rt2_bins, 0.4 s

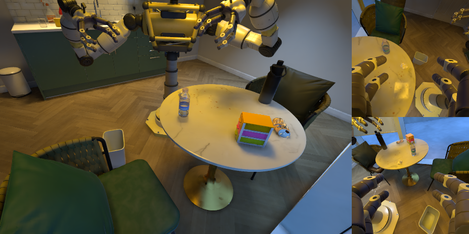R 511 -442 1048, 46 72 -53, 77 -61 -17, 148, tips 29 -91 235, 29 83 235, -29 83 235, -29 -83 235. L 633 190 1119, 26 -68 -69, -81 -54 23, 149, tips 29 91 235, 29 -83 235, -29 -83 235, -29 83 235. Camera 1674 -49 1293, -81 6 -58, 4 100 4

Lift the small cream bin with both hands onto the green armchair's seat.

0 124 124 63 127 125 121 108 128 138 128 128 115 128 128 115 128 128 141 128 90 82 82 135 141 125 106 128 118 128 128 140 128 128 140 128 128 116 128
